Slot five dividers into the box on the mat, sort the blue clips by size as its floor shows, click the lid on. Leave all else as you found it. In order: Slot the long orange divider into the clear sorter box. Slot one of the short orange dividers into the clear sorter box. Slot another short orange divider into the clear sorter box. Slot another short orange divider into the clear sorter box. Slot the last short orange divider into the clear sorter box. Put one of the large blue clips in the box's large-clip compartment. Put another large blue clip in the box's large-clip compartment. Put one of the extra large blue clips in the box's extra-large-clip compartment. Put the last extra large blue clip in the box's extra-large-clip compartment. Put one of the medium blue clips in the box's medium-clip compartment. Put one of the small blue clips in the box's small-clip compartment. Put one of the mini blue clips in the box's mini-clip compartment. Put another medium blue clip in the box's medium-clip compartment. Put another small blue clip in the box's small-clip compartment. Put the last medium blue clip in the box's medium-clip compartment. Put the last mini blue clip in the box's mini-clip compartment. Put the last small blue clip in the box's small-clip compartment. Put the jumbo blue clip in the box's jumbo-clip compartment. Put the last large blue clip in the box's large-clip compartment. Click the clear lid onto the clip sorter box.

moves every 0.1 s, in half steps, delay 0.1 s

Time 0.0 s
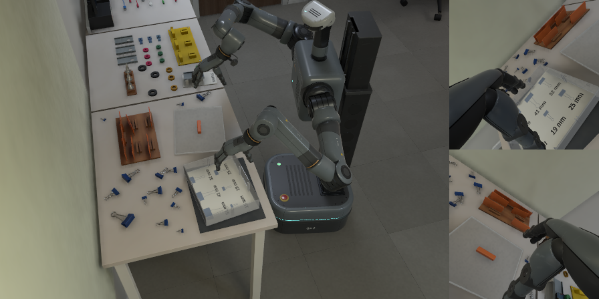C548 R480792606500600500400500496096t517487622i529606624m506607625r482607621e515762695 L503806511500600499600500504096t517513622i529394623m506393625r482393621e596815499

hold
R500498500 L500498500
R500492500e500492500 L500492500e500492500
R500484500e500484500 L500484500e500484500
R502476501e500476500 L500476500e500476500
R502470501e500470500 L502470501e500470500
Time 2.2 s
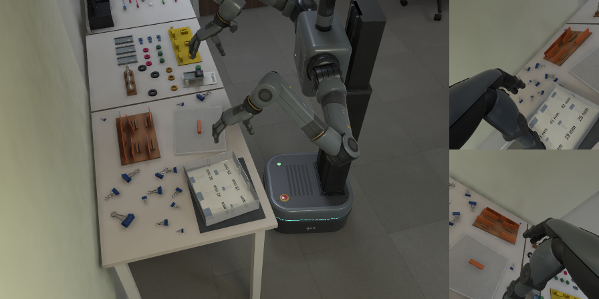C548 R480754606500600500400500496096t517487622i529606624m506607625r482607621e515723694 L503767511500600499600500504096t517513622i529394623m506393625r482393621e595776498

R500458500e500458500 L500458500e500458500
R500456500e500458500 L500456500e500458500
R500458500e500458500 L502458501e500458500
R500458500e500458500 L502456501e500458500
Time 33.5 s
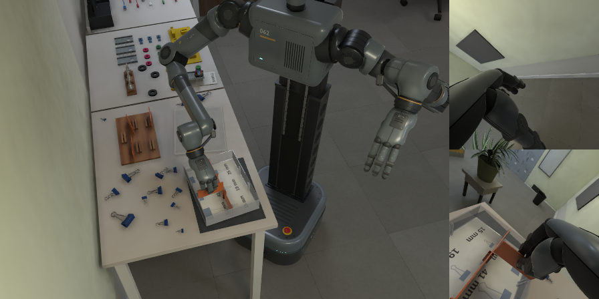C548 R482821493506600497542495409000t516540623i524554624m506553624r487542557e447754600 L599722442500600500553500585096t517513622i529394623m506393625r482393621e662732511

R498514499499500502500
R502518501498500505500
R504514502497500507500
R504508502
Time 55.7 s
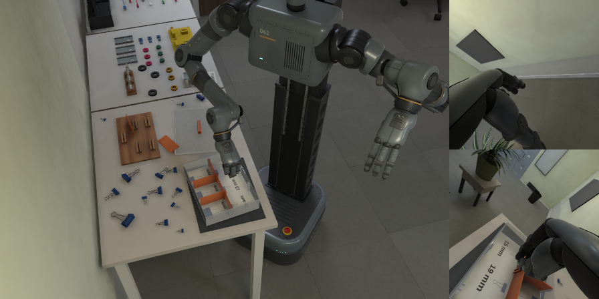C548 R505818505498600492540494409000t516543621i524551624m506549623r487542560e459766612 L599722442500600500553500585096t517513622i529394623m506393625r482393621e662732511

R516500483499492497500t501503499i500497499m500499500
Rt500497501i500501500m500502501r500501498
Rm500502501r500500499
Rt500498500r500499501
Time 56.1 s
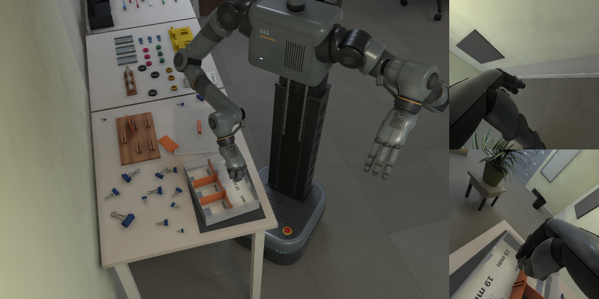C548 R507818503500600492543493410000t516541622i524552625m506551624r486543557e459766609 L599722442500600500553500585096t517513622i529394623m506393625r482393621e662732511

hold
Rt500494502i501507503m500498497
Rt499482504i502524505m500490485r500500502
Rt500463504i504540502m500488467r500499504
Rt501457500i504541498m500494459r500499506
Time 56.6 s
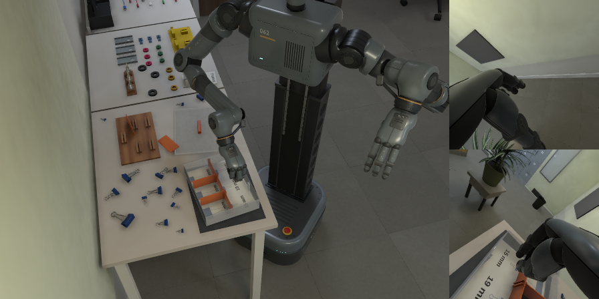C548 R507818503500600492543493410009t515530624i525566628m506545615r487542560e459766609 L599722442500600500553500585096t517513622i529394623m506393625r482393621e662732511

Rt502466497m500502468r500500506
Rt501478495i502517495r500500504
hold
Rt500495499m500501498r500499501
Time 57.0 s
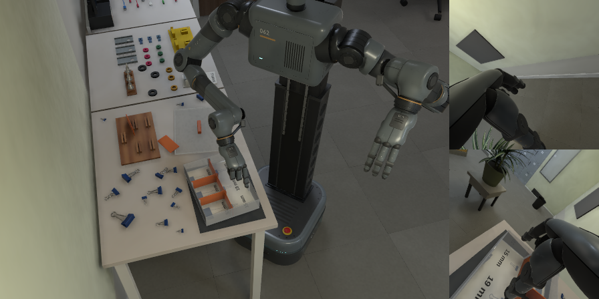C548 R507818503500600492543493410066t517490623i528600625m506544577r487541566e459766609 L599722442500600500553500585096t517513622i529394623m506393625r482393621e662732511

Ri500504499
Rm500500499
R497500503t501504501i500498500
R484502515500508500500t500509502i499491501
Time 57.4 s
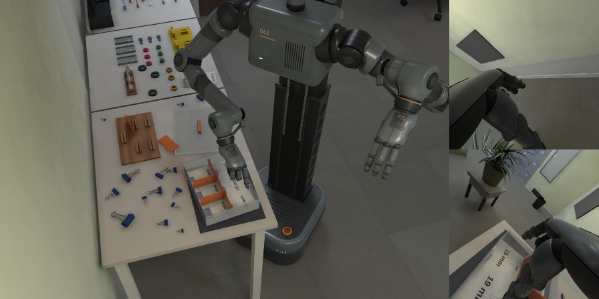C548 R507818503500600492543493410071t517487622i529604624m506544575r487540567e459766610 L599722442500600500553500585096t517513622i529394623m506393625r482393621e662732511

R467504529502518501500t500511502i499488501
R446506552503530499500t500512500i499488497
R429508569503540499500t500512495i499490493
R418510579503548499500t500510492i500496496
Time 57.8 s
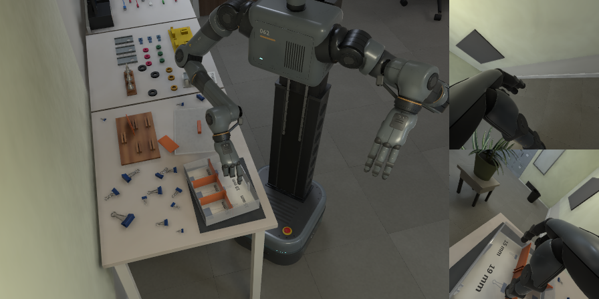C548 R498819511499600493528494404050t517500624i527589624m506544575r487540567e461765624 L599722442500600500553500585096t517513622i529394623m506393625r482393621e662732511

R411510585503550499500t500505494i500497494
R408512586504552500500t500503500i500497499
R408512586504552500500t500507501i499491497m500500497r500500498e538470585
R408512586503552499500t500502499i500499500m500500499r500501500e540468575
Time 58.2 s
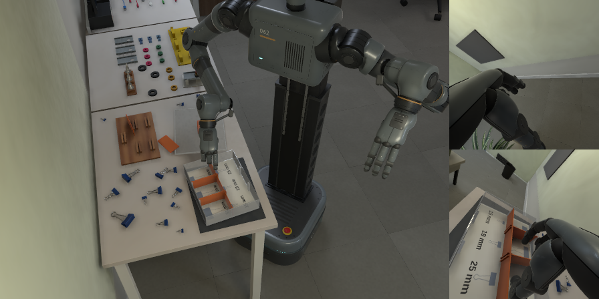C548 R479821529498600496490496401039t517508618i527584618m506544575r487540567e469759645 L599722442500600500553500585096t517513622i529394623m506393625r482393621e662732511

R408512586503552499500t500505498i500496500m500500498r500500499
R408512586503552499500t501507498i500495500m500500497r500500497
R408512586503552499500t500506499r500500497
R408512586503552499500i500497499m500500497r500500497
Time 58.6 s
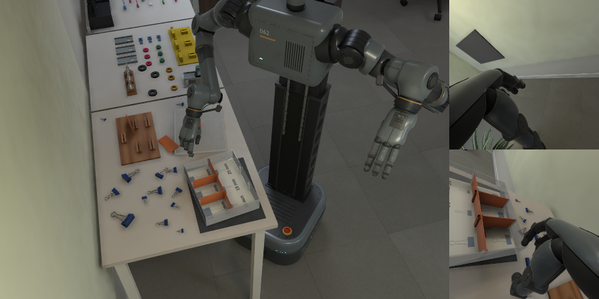C548 R459823547499600498454498411028t518515617i526577618m506544572r487540564e479753658 L599722442500600500553500585096t517513622i529394623m506393625r482393621e662732511

R408512586503552497500t500499500m500500497r500500497
R413510581503548497500t500491499i501509499m500500504r500500504
R424510571503542499500m500500505e526496514
R445508554500532500500e520498509
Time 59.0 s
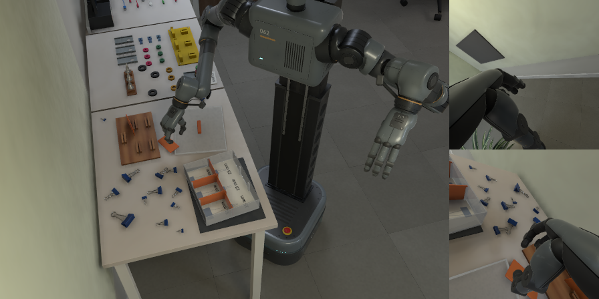C548 R442825563501600500428501431028t517515616i527577617m506544570r487540562e485751662 L599722442500600500553500585096t517513622i529394623m506393625r482393621e662732511

R465504534500522500500i500502500
R484502517
hold
hold
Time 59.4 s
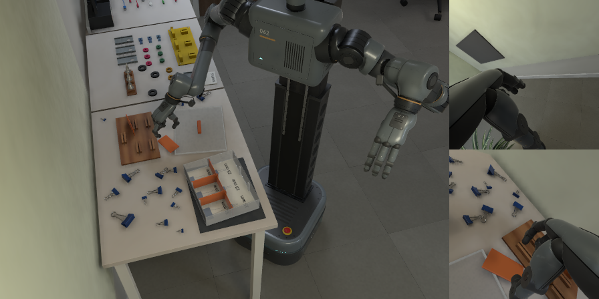C548 R434826571502600500417501444039t517509615i527584617m506544575r487540567e488751664 L599722442500600500553500585096t517513622i529394623m506393625r482393621e662732511

hold
R498516499501502494500
R498530499502504486500
R498540499502504481500
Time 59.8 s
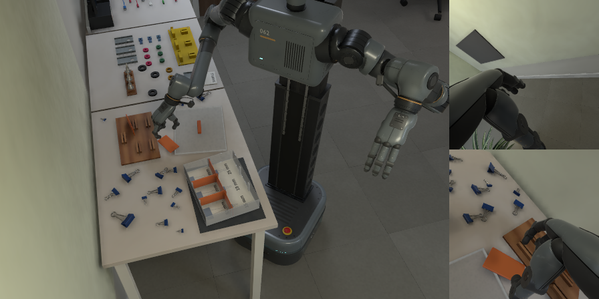C548 R434829571505600500417504445039t517509615i527584617m506544575r487540567e487751663 L600722442500600500553500585096t517513622i529394623m506393625r482393621e662732511

R498544499503504479500
R499540502503504484500
R499530502501502492500
R500522500499500497500
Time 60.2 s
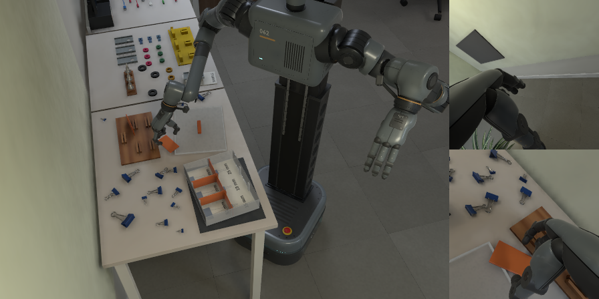C548 R434838571518598502417516447039t517509615i527584617m506544575r487540567e482753659 L599722442500600500553500585096t517513622i529394623m506393625r482393621e662732511

R502518501
R502516501
R501516498
R500516500
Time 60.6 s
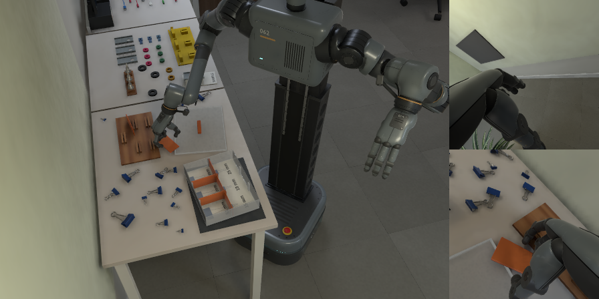C548 R434841571518598502417516447039t517509615i527584617m506544575r487540567e483755658 L599722442500600500553500585096t517513622i529394623m506393625r482393621e662732511

R500514500
hold
R500502500
hold
hold
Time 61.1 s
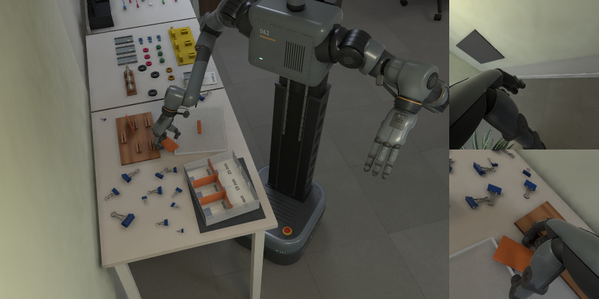C548 R434843571518598502417516447038t517509615i527584617m506544575r487540567e483756657 L599722442500600500553500585096t517513622i529394623m506393625r482393621e662732511

R503504503t500505493i500495493
R505506504
R506508505t500505494i500496494
R506508505t500505497i500496497
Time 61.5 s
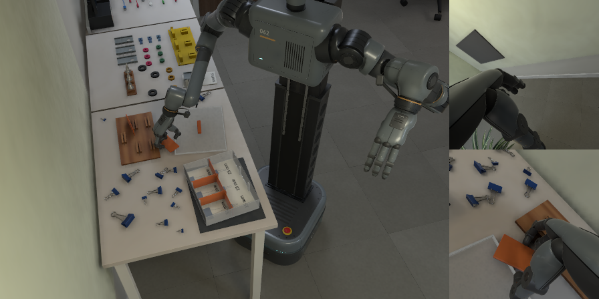C548 R435845571518598502417516447031t517514609i527579610m506544575r487540567e484757657 L599722442500600500553500585096t517513622i529394623m506393625r482393621e662732511

R506508505t500505499i500495499
R506506505
Rt500501500i500499500
Rt500502499i500498499r500500499
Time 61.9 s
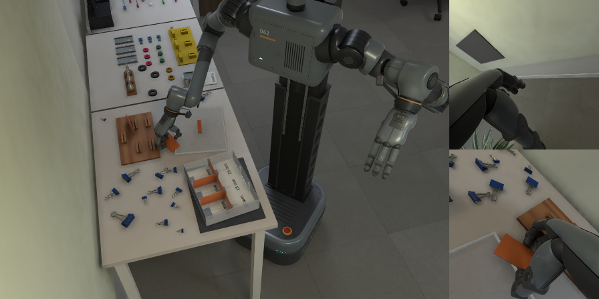C548 R436846572518598501417516447026t517517608i527576609m506544575r487540567e485757658 L599722442500600500553500585096t517513622i529394623m506393625r482393621e662732511

Rt501503499i500496499m500500497r500500497
R500504500
Rt501504500m500500497r500500497
Rm500500497r500500497
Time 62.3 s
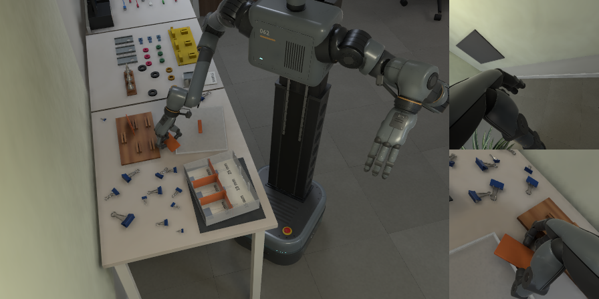C548 R436846572518598501417516447026t517517607i527576608m506544572r487540564e485757658 L599722442500600500553500585096t517513622i529394623m506393625r482393621e662732511

Rt500504500m500500497r500500497
Rm500500497
hold
hold
R500496500
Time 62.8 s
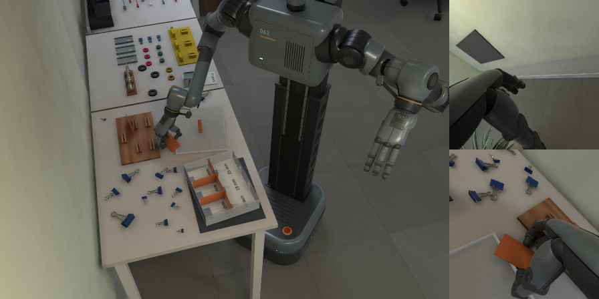C548 R436846572518598501417516447026t517517607i527576609m506544568r487540561e485757658 L599722442500600500553500585096t517513622i529394623m506393625r482393621e662732511

R500490500
R498484499i500495499r500501499
R500482500t501505499i499494498m500500499r500501498
R500482500m500500498
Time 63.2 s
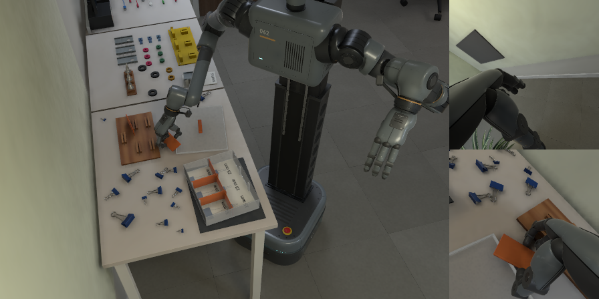C548 R436843572518598502417516447025t517518608i527576609m506544568r487541561e485756659 L599722442500600500553500585096t517513622i529394623m506393625r482393621e662732511

R500480500
R500474500t501506499i499493498m500500497r500501498e489482510
R500468500
R498466499
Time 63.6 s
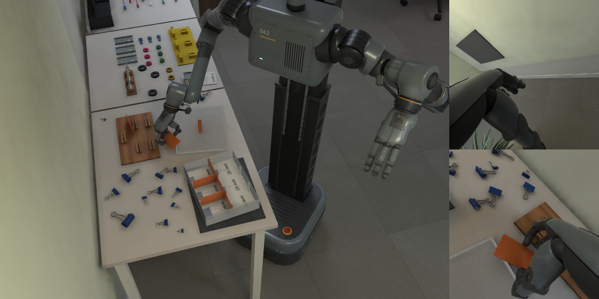C548 R436838572518598502417516447025t517518607i527575609m506544565r487542558e483752661 L599722442500600500553500585096t517513622i529394623m506393625r482393621e662732511

R500472500
R500484500
R500494500
Rm500501499r500501499
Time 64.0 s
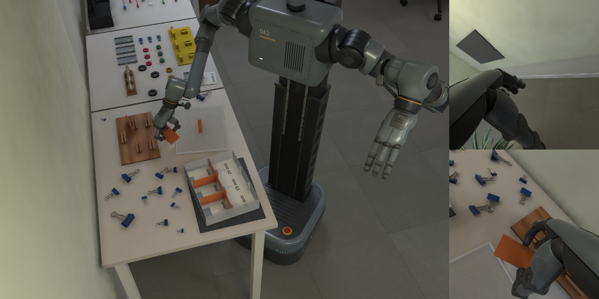C548 R436833572518598502417516447025t517518607i527576609m506544564r487542558e483750662 L599722442500600500553500585096t517513622i529394623m506393625r482393621e662732511

hold
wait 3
Lr501508501
Lr503537497
Lr505563472
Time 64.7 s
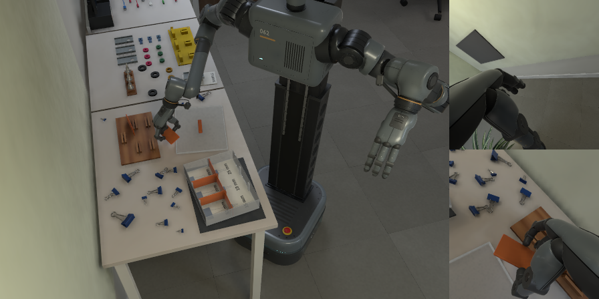C548 R436833572518598502417516447025t517518607i527576609m506545563r486543557e483750662 L599722442500600500553500585096t517513622i529394623m506393625r483405622e662732511

Lr504556453
Lr502530451
hold
Lr500500489
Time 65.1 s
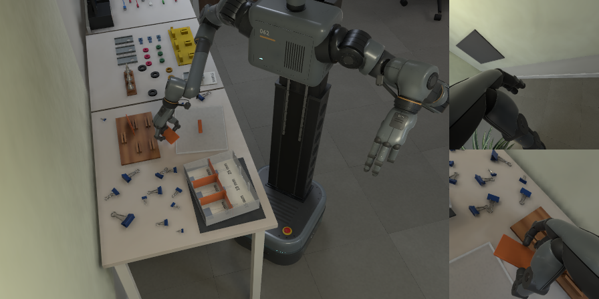C548 R436833572518598502417516447025t517518607i527576609m506545563r486543557e483750662 L599722442500600500553500585096t517513622i529394623m506393625r487460571e662732511

Lr500500496
R500490500 Lt500495501i499505501m500506500
R500474500 Lt500489502i499511501m500511500
R500458500 Lt500487502i499511501m500512500
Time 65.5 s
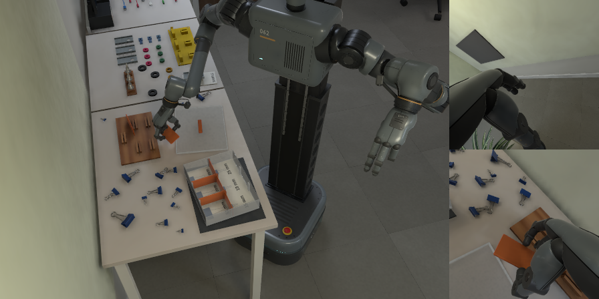C548 R436832572518598502417516447025t517518607i527576609m506545563r486543557e483750662 L599722442500600500553500585096t517511622i529397624m506396625r487460567e662732511

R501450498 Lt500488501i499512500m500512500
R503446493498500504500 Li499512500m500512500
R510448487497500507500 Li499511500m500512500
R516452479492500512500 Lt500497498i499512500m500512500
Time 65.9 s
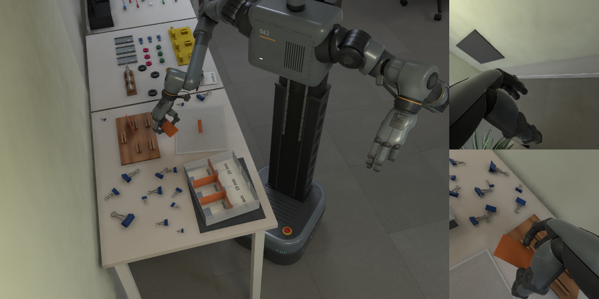C548 R437820571516599500416513447025t517518607i527576609m506545563r486543557e483745665 L599722442500600500553500585066t517497624i527415625m506413625r487460567e662732511

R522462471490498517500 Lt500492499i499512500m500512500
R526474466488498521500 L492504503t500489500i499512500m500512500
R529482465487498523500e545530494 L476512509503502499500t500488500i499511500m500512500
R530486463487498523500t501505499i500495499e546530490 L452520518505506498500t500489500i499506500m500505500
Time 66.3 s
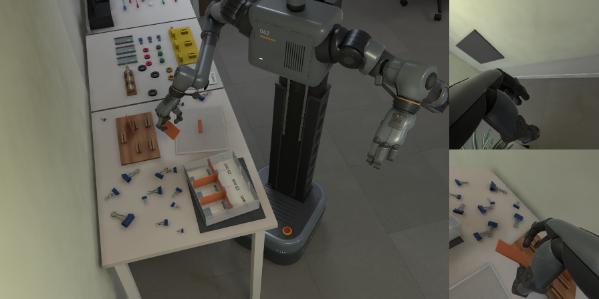C548 R442813564501600492416496445018t518523607i526569607m506545563r486543557e491750665 L597723443501600500554499584042t517487624i526429625m506428625r487460567e662732511

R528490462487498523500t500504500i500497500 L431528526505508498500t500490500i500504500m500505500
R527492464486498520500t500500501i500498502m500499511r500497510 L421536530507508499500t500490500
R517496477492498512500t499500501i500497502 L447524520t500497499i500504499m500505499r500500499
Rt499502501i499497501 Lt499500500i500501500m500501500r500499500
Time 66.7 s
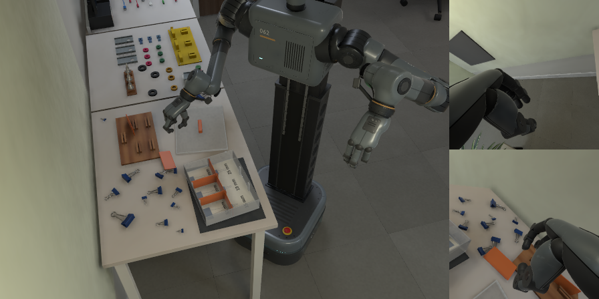C548 R446811557487598484419480445013t518525607i526567609m506544571r487540564e501756663 L583730448502600505558495581026t517476624i525433625m506433625r487460567e661728508

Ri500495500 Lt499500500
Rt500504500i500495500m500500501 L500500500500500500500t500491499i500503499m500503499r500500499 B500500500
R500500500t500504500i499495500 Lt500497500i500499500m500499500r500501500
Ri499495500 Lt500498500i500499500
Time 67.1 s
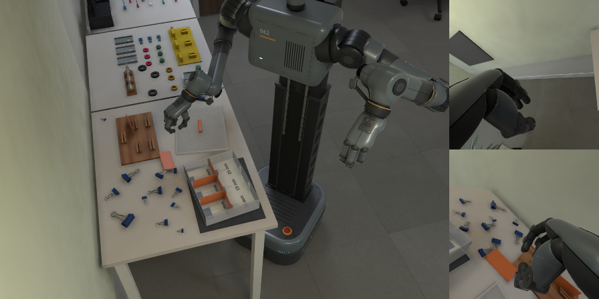C548 R447811557487598484419480445008t517528608i525562609m506544574r487540567e501756663 L583730448502600505558495581022t517473623i525435624m506435624r487460566e661728508

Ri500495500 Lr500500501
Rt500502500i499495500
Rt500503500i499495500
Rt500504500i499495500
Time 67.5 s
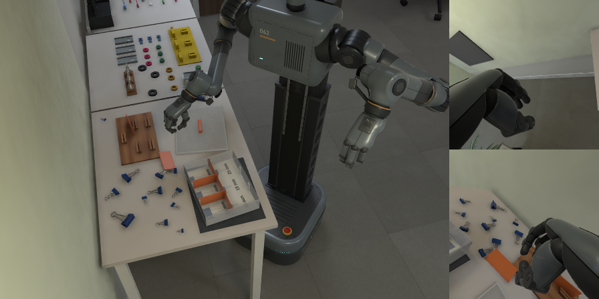C548 R447811556487598484419480445001t517532608i525555609m506544575r487540567e501756663 L583730448502600505558495582024t516473623i525433625m506433624r487460567e661728508

Rt500504500i500496500
Rt500505500i500497500
R496504498503504499500t500498500i501509500
R488518492503512497500t500491501i502515500
